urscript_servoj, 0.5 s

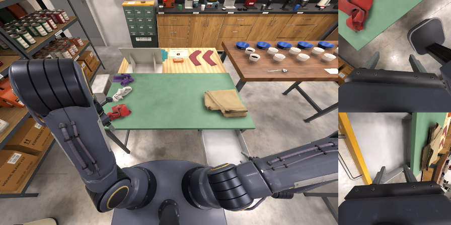R joints 71 38 -25 129 -84 -60 -94, 211 -455 864, 71 1 -70, 70 -1 71, 50. L joints -34 31 -72 114 18 45 -82, 367 361 1002, 0 0 -100, -62 -78 0, 85. Torso joints 589. Base. Head 0 55. Camera 44 -1 1592, 57 0 -82, 0 -100 0
servoj([1.2305, 0.6648, -0.4347, 2.2481, -1.4639, -1.0512, -1.6325]) # right
rq_move(140) # right
servoj([-0.5944, 0.5456, -1.2548, 1.9877, 0.3152, 0.7855, -1.4374]) # left
rq_move(57) # left
set_torso([0.589])
set_base([0.000, 0.000, 0.0000])
set_head([-0.0004, 0.9600])

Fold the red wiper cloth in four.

servoj([0.9165, 0.5644, -0.2195, 2.2003, -1.1198, -0.5096, -1.3765]) # right
servoj([-0.5934, 0.5454, -1.2542, 1.9884, 0.3155, 0.7845, -1.4382]) # left
set_base([0.000, 0.000, -0.0002])
